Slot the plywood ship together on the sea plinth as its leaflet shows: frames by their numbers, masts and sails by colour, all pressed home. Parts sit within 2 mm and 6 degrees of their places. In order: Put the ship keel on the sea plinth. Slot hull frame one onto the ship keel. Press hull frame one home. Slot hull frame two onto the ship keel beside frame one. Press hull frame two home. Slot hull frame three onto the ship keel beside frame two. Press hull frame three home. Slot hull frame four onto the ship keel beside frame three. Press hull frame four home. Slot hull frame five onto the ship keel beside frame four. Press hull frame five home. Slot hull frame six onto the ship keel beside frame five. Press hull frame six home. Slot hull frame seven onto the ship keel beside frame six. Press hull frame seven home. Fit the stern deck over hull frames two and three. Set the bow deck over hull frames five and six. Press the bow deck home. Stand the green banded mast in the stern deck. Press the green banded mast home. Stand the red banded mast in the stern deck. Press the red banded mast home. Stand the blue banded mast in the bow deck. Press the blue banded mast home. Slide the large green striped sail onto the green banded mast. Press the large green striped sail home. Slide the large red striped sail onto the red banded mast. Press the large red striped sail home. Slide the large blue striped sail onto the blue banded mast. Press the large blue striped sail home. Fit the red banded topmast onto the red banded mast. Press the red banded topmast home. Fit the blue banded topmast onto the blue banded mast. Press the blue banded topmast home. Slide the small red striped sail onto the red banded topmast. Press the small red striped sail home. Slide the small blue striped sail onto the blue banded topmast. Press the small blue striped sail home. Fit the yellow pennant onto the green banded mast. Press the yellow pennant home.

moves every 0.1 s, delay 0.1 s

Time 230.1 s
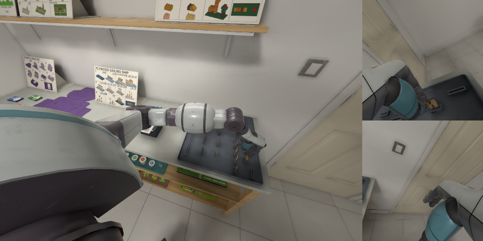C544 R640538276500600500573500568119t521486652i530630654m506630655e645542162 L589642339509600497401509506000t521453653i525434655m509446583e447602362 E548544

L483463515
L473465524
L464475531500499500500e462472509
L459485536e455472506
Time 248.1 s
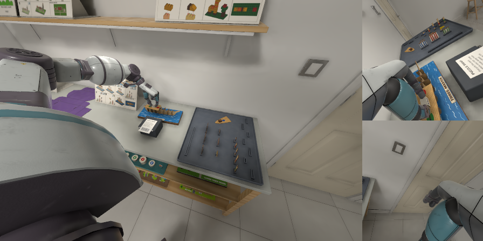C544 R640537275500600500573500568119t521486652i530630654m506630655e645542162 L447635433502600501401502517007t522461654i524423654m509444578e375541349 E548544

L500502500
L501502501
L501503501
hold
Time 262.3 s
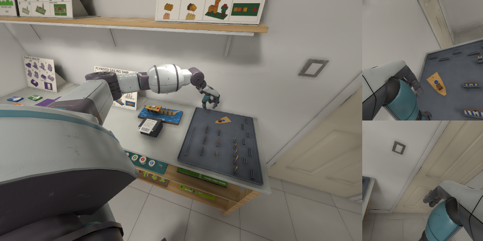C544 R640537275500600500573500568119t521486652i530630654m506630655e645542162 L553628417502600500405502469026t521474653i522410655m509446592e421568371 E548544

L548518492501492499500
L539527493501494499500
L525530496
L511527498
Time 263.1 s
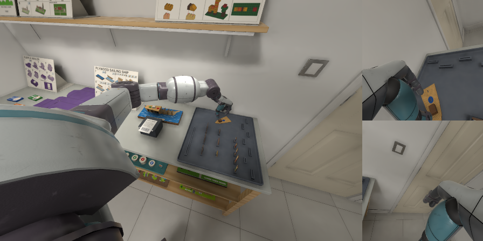C544 R640537275500600500573500568119t521486652i530630654m506630655e645542162 L571642414503600501408503460026t521474653i522410655m509446592e436577372 E548544

hold
hold
L499509500t500499500i500502500
L498517500t500496500i501505500e500503499
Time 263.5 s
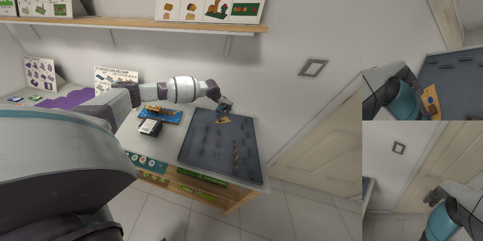C544 R640537275500600500573500568119t521486652i530630654m506630655e645542162 L570642414502600501408503460026t521474653i522410655m509446592e436578372 E548544

L498521499i501505500e500504499
L500518500500500499500t500496500i501505500
L500517499t500496500i500505500
L500514500i500505500
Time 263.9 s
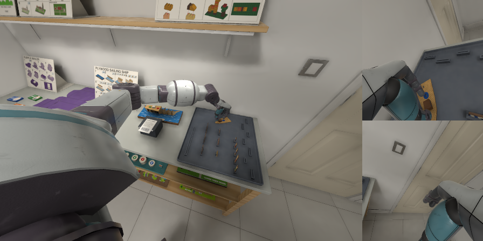C544 R640537275500600500573500568119t521486652i530630654m506630655e645542162 L570651414503600501408503460018t522469653i523416655m509446592e437580371 E548544

L500508500t500496500i500505500
Lt500496500i501505500
Lt500496500i501505500
Lt500495500i501505500
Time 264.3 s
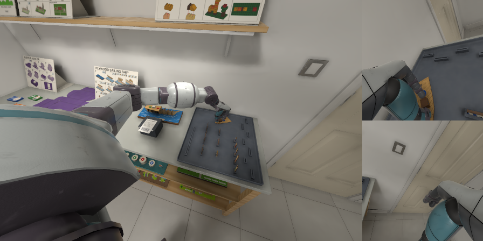C544 R640537275500600500573500568119t521486652i530630654m506630655e645542162 L570652414503600501408503460011t522466653i524422655m509446592e437581371 E548544

Lt500495500i499500500
Lt500495500
Lt500494500i500499500
Lt500497499i501504499
Lt500495498i501508498m500500498
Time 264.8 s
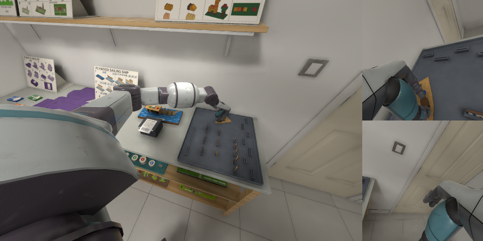C544 R640537275500600500573500568119t521486652i530630654m506630655e645542162 L570652414503600501408503460007t521462654i524423655m509446592e437581371 E548544

Lt500494498i501510498m500501496
Li501508498
Lt501493498m500500496
L499500500m500500496
L499496500m500500496
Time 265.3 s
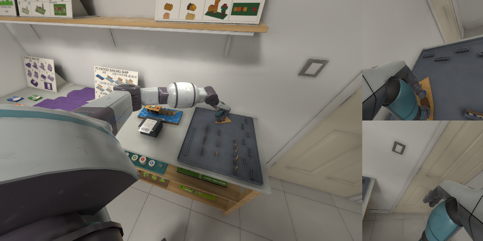C544 R640537275500600500573500568119t521486652i530630654m506630655e645542162 L570653414503600501408503460007t521462653i524424655m509446587e437581371 E548544

L500491501m500500496
L500485501501499500500
L500481500500497500500m500500496
L498471500500495500500
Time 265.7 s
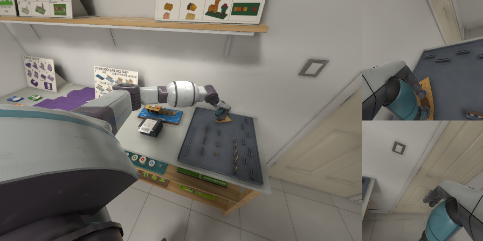C544 R640537275500600500573500568119t521486652i530630654m506630655e645542162 L570649414503600501409503459007t521462653i524425655m509446583e436579371 E548544

L496462501500492500500
L492457501500487500500m500498498e489482503
L487460501500483500500
L484465502500481500500
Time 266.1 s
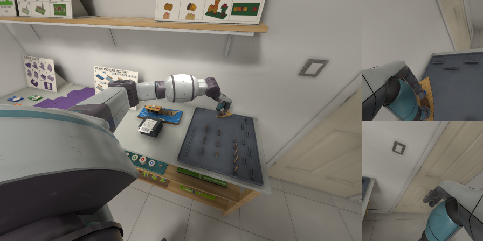C544 R640537275500600500573500568119t521486652i530630654m506630655e645542162 L567634415503600502416504446007t521462653i524425655m509445579e431573372 E548544

L480473502500480501500
L479477503500480501500
L477480503500480501500
L476482503500480501500
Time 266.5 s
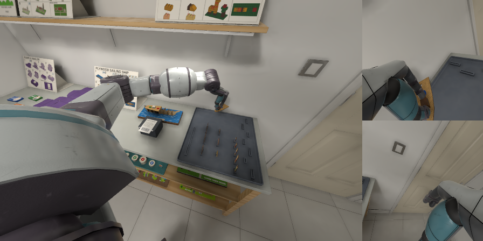C544 R640538276500600500573500568119t521486652i530630654m506630655e645542162 L559622416503600503435504425008t521462653i524425655m509444579e426570372 E548544

L475484503500480501500
L474486504500480501500e491491500
L473488503500480501500
L473490504500480501500
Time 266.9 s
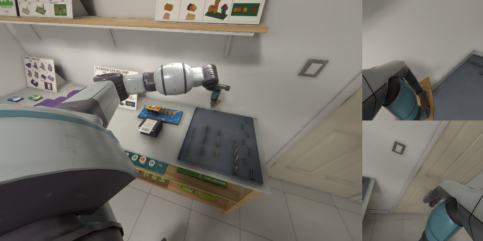C544 R640537275500600500573500568119t521486652i530630654m506630655e645542162 L548615417502600503459504409008t521462653i524425655m509444579e421567371 E548544

L472493504500480501500
L471496504500480501500
L470498504500479502500
L469499504499479502500
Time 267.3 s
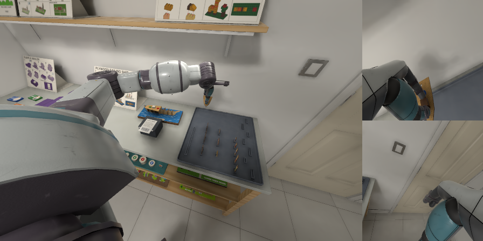C544 R640537275500600500573500568119t521486652i530630654m506630655e645542162 L538612418502600504483504402008t521462653i524425655m509444579e418566371 E548544

L470500504499480501500
L469501504500480501500e492496498
L469501504500480502500e494495499
L469499504500479502500
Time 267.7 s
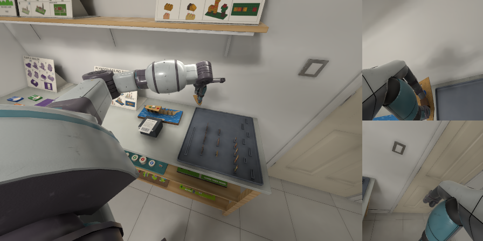C544 R640537275500600500573500568119t521486652i530630654m506630655e645542162 L524612419501600504516504401008t521462653i524425655m509444579e414564369 E548544

L469501504499479501500
L469501504499480501500
L469502504499480501500
L470503504500480501500
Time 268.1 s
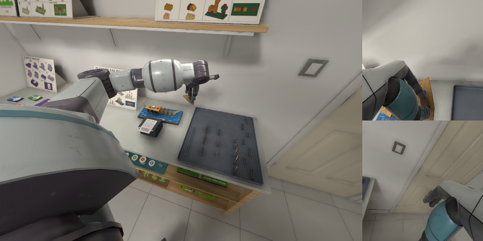C544 R640537275500600500573500568119t521486652i530630654m506630655e645542162 L511612421500600504544503410008t522462653i524425655m509444579e410563368 E548544

L471506504500479501500
L472510504499480501500
L473512504499480501500
L474514504499480501500
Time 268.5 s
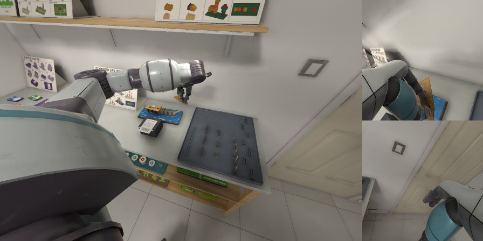C544 R640537275500600500573500568119t521486652i530630654m506630655e645542162 L499614422499600503568503426008t522462653i524425655m509444579e408564367 E548544

L474516503500479501500e500499500
L474517503500479501500e499493501
L475517503500480501500e500489502
L477518503499480501500e500489502
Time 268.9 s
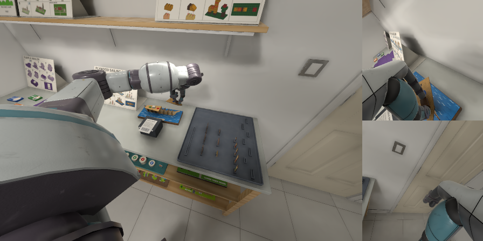C544 R640537275500600500573500568119t521486652i530630654m506630655e645542162 L488621423498600503586503450008t522462653i524425655m509444579e407562367 E548544

L480517503499480501500e502491502
L482518503500482500500e501497501
L485519502500486500500e501502500
L488521501500491501500
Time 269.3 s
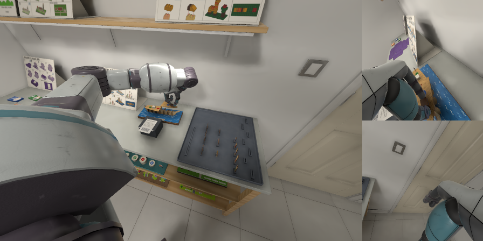C544 R640538276500600500573500568119t521486652i530630654m506630655e645542162 L480628425497600502597503474008t522462653i524425655m509444579e407560368 E548544

L494518501500495500500
L497512500
L499503500500500500500
L500500500
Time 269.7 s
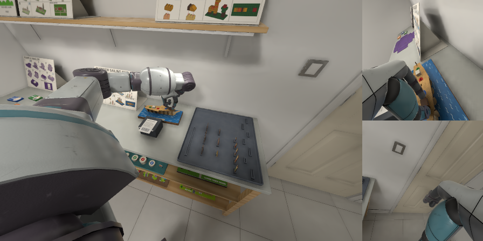C544 R640538276500600500573500568119t521486652i530630654m506630655e645542162 L477635425497600502598503481008t522462653i524425655m509444579e408562367 E548544

hold
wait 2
L500501500501499499500
L500502500
L500502500502499498500
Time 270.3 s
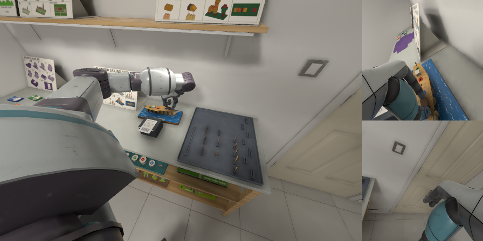C544 R640538276500600500573500568119t521486652i530630654m506630655e645542162 L477635425497600502598503481008t522462653i524425655m509444579e407562367 E548544

L501502500
L500502500
L499502500
L499502500
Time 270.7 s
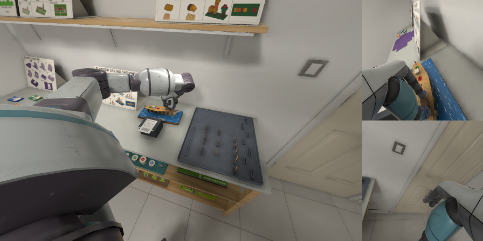C544 R640538276500600500573500568119t521486652i530630654m506630655e645542162 L478636425499600504598502482008t522462653i524425655m509444579e407562367 E548544

L500502500
hold
hold
hold
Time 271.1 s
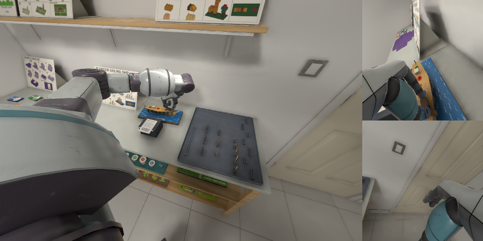C544 R640538276500600500573500568119t521486652i530630654m506630655e645542162 L477637425499600504598502482008t522462653i524424655m509444579e407562367 E548544

Lt501496499i500503499
Lt500501500i500501500
Li500499500
Lt500501500
Lt500501500i500499500
Li500499500
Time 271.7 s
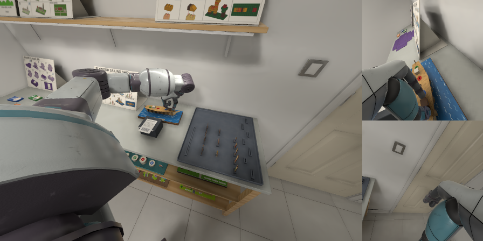C544 R640538276500600500573500568119t521486652i530630654m506630655e645542162 L477637425499600504598502482010t521464653i524422655m509444579e407562367 E548544

Lt500505500i499495500m500500501
Lt500508500i499491499m500499504
Lt500506500m500501505
Lt500502500i499496500m500501509
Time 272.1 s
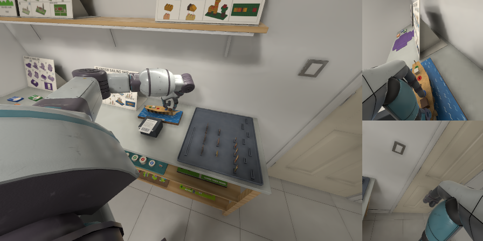C544 R640538276500600500573500568119t521486652i530630654m506630655e645542162 L477637425499600504598502482021t521471653i523415654m509444582e407562367 E548544

Lm500501509
Lm500500503
Lm500500503
L500499500m500500503
L500495500
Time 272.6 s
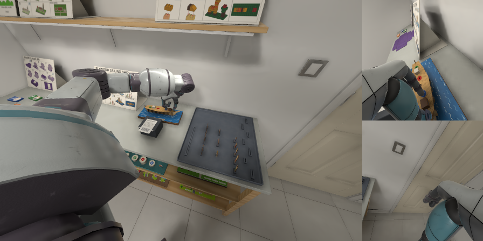C544 R640538276500600500573500568119t521486652i530630654m506630655e645542162 L477637425499600504598502482021t521470653i522413655m509446590e407562367 E548544

L500488500
L505486499499500499500
L514489497498500497500
L519496496497501497500
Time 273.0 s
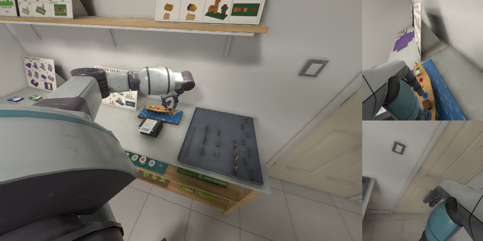C544 R640538276500600500573500568119t521486652i530630654m506630655e645542162 L479632425500600503598501482021t521470653i522413655m509446593e407561367 E548544

L516502496497501498500
L509507498
L503509500500500499500
L500510500500500499500
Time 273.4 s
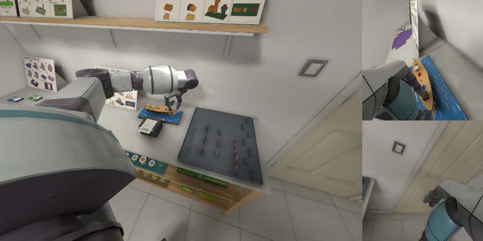C544 R640538276500600500573500568119t521486652i530630654m506630655e645542162 L484633423502600500598498481021t521470653i522413655m509446593e410563368 E548544

L500511500
L500513500i500499500
hold
Li500498501
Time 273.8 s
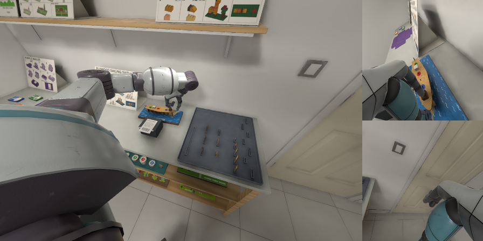C544 R640538276500600501573500568119t521486652i530630654m506630655e645542163 L484634424502600501598498481020t521470653i523415654m509446593e411564369 E548544

hold
Li499497501
L501507500t500497500i500500501
L501499500t500496500i500502501
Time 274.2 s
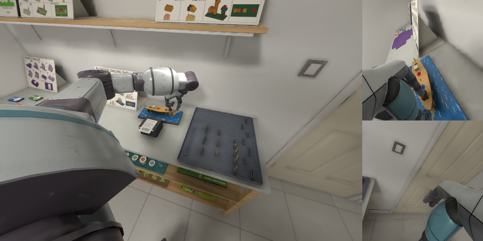C544 R640538276500600500573500568119t521486652i530630654m506630655e645542163 L484634424502600502598499481019t521470653i523415654m509446593e411564369 E548544

L504490497498503498500e496492500
L508480492499506498500t500497500i500503500
L511478486500511498500t501493499i501507498m500500496
L512486483500516499500t500500501i500501500m499500500
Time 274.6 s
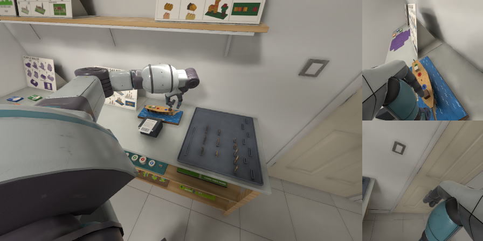C544 R640538276500600500573500568119t521486652i530630654m506630655e645542162 L487628420504600500596497473012t522464653i523419654m509445592e409561368 E548544

L514495482500519499500t500502500
L517499480499520499500m500500502
L518501478499519499500m500500501
L519501477500519499500
